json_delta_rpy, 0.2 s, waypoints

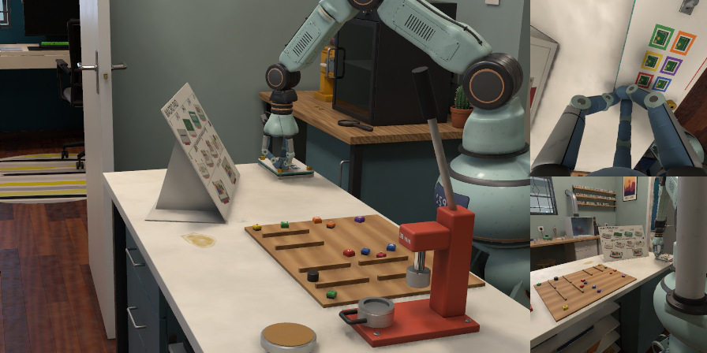R 352 -423 41, 0 0 -100, -96 28 -1, 5, tips 0 -6 143, 12 -2 145, 1 13 144. Base. Camera 1094 1587 590, -32 -91 -26, -95 32 2

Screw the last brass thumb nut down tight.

{"arm": {"position": {"x": -2.1, "y": -0.3, "z": -11.1}, "rotation": {"roll": 0.3, "pitch": 0.6, "yaw": -23.5}, "grip": 0.00, "thumb": {"thumb_x": 0.0, "thumb_y": 6.5, "thumb_z": -3.0}, "index": {"index_x": -17.0, "index_y": -0.5, "index_z": -7.5}, "middle": {"middle_x": 4.6, "middle_y": -16.5, "middle_z": -6.6}}, "base": {"forward": -0.1, "left": 0.0, "turn_left": 0.0}}
